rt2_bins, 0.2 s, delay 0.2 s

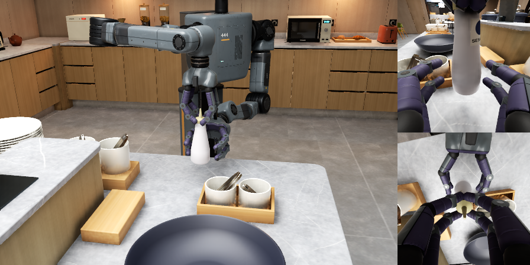R 479 -420 252, 0 0 -100, 80 61 -1, 0, tips 23 -7 174, 22 9 173, -22 15 177, -22 -13 174. L 476 -411 133, 52 -82 -23, -85 -53 0, 92, tips 22 56 176, 22 -55 176, -22 -55 176, -22 55 176. Camera 1478 -1106 666, -77 52 -36, 57 82 -2

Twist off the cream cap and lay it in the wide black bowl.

0 128 128 128 128 128 128 255 128 128 128 128 128 128 128 128 128 128 128 128 128 128 128 128 128 128 99 128 128 128 128 128 128 128 128 128 128 128 128
